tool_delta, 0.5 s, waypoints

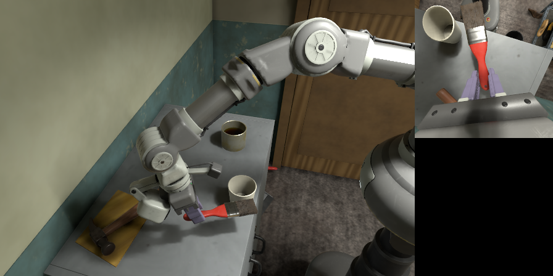R -41 605 450, 29 96 6, 18 0 -98, 23. Camera 1605, -2 64 77, 100 3 0

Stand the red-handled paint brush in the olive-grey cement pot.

R558447394499454501477
